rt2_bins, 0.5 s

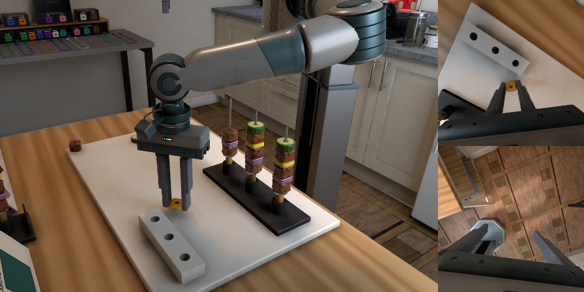R 450 -368 294, 0 0 -100, -14 -99 0, 128. L 535 640 46, 0 0 -100, 88 -48 0, 30. Base. Camera 591 1272 496, -20 -87 -46, -98 21 1

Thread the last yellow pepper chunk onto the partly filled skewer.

0 128 128 128 128 128 128 0 90 95 201 128 127 196 198 128 128 128
